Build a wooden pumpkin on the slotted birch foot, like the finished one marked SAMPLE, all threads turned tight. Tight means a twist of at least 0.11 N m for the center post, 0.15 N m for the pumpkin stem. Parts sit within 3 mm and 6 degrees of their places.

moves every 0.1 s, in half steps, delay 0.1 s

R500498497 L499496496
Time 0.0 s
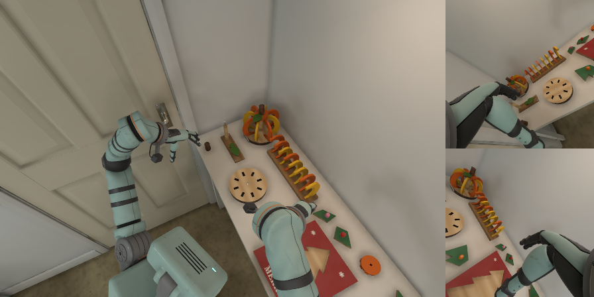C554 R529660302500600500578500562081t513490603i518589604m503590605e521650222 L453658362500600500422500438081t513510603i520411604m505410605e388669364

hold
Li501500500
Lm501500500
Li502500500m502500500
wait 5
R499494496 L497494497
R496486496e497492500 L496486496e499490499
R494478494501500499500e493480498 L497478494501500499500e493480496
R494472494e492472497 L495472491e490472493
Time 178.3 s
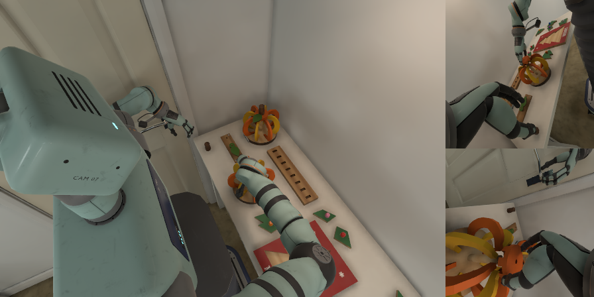C554 R506698368539589525449499586034t514507604i513569605m506538552e530642272 L441681400500600500401500511042t512488604i520434606m505434606e358645366

Rt501523497
hold
hold
hold
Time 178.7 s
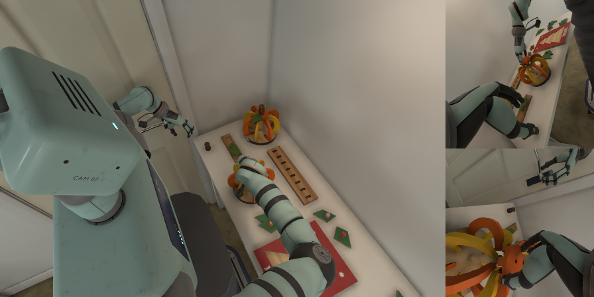C554 R506698368539589525449499586034t514507604i513569605m506538552e530642272 L441681400500600500401500511042t512488604i520434606m505434606e358645366

hold
hold
hold
R500498497501500498500
R500498497501498496500
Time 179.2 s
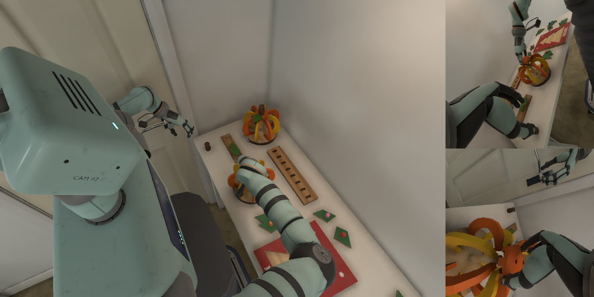C554 R506698368539589525449499586034t514507604i513569605m506538552e530642272 L441681400500600500401500511042t512488604i520434606m505434606e358645366

R500498500501498496500
R500502500
R500506497
R500506497
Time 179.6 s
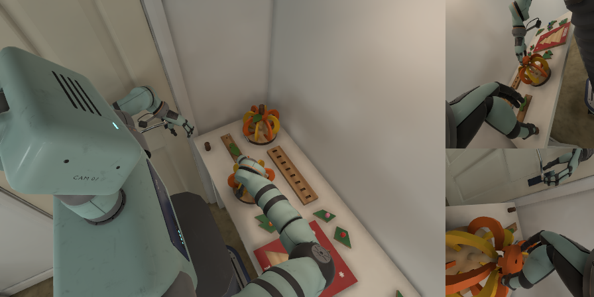C554 R506699368541588525448499585034t514507604i513569605m506538552e529643272 L441681400500600500401500511042t512488604i520434606m505434606e358645366

R500506497
R500506497
R501506498
R501508498
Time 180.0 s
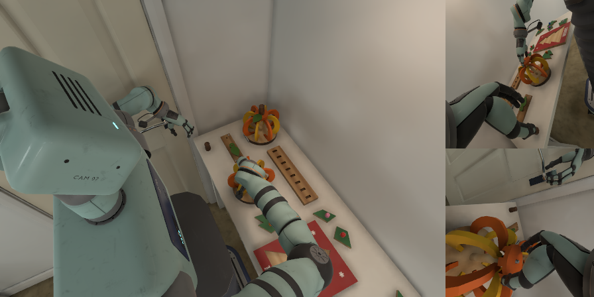C554 R506701368541588525448499585034t514507604i513569605m506538552e528644272 L441681400500600500401500511042t512488604i520434606m505434606e358645366

R500508497
R500506497
R500504497
hold
